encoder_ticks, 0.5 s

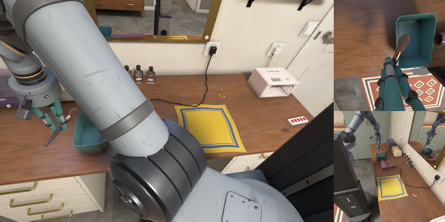R joints 34 14 44 96 -11 46 -8, 460 -389 145, 1 -1 -100, -80 -60 -1, 21. Torso joints 816. Base. Camera 221 10 645, -20 -64 -74, -98 18 11
2439,2206,2546,3144,1919,2566,1961,21,816,0,0,2048

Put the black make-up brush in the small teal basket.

2480,2269,2515,3236,1935,2495,1964,0,816,0,0,2048
